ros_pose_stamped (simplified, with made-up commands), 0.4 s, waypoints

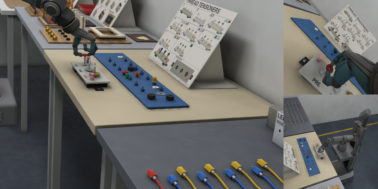R 427 70 57, 4 0 -100, 100 1 4, 10, tips 15 23 91, 15 53 92, 6 37 54. Base. Camera 35 -1536 470, 34 89 -31, 94 -33 8
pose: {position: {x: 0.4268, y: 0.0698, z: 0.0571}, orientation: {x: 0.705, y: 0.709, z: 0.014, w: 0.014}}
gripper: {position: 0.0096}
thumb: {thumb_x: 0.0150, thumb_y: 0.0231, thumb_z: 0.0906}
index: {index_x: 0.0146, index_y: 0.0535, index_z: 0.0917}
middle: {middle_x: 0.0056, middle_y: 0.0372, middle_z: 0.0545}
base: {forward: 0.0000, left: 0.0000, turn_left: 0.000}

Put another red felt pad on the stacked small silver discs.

pose: {position: {x: 0.4271, y: 0.0699, z: 0.0345}, orientation: {x: 0.705, y: 0.709, z: 0.015, w: 0.014}}
gripper: {position: 0.0000}
thumb: {thumb_x: 0.0149, thumb_y: 0.0256, thumb_z: 0.0893}
index: {index_x: 0.0152, index_y: 0.0485, index_z: 0.0896}
middle: {middle_x: 0.0056, middle_y: 0.0367, middle_z: 0.0551}
base: {forward: 0.0000, left: -0.0001, turn_left: 0.000}
